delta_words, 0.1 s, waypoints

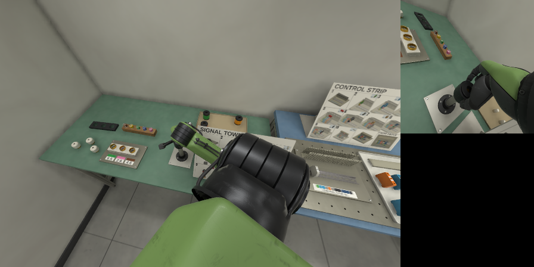R -109 568 360, 0 100 0, -34 0 94, 28, tips 12 17 125, 20 75 126, 6 45 69, -10 42 62. Base. Head -52 54. Camera 734, 0 81 59, 100 0 0

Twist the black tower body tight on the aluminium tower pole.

R up 1 cw 1 close 15t506499500i494502500m500500500r500500499 B500500500 E501500
